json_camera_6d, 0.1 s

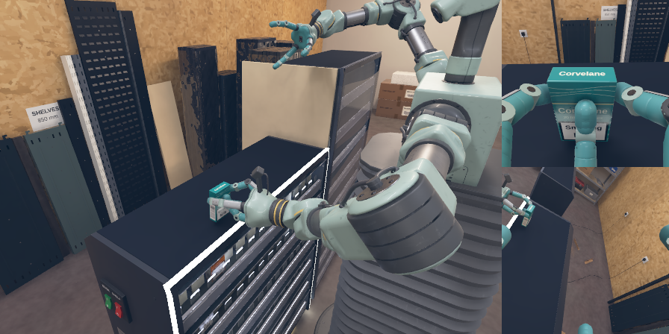R 110 -393 983, -69 56 -46, -71 -41 57, 142, tips 0 -82 147, 71 41 147, -71 41 147. L -67 83 740, -81 -10 57, 43 -77 47, 40, tips 0 35 146, 30 -23 149, 9 5 130. Camera 616, 0 -89 -45
{"right": {"position": [0.110, -0.393, 0.983], "rotation": [-0.126, -0.718, -0.685, -0.713, -0.414, 0.566], "gripper": 0.142, "thumb": [0.000, -0.082, 0.147], "index": [0.071, 0.041, 0.147], "middle": [-0.071, 0.041, 0.147]}, "left": {"position": [-0.067, 0.083, 0.740], "rotation": [-0.393, -0.627, -0.673, 0.426, -0.772, 0.471], "gripper": 0.040, "thumb": [0.000, 0.035, 0.146], "index": [0.030, -0.023, 0.149], "middle": [0.009, 0.005, 0.130]}}

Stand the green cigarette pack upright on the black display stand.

{"right": {"position": [0.110, -0.393, 0.983], "rotation": [-0.125, -0.719, -0.684, -0.713, -0.415, 0.566], "gripper": 0.142, "thumb": [0.000, -0.082, 0.147], "index": [0.071, 0.041, 0.147], "middle": [-0.071, 0.041, 0.147]}, "left": {"position": [-0.080, 0.089, 0.753], "rotation": [-0.420, -0.624, -0.659, 0.411, -0.778, 0.475], "gripper": 0.025, "thumb": [0.000, 0.027, 0.144], "index": [0.024, -0.014, 0.147], "middle": [0.009, 0.005, 0.130]}}
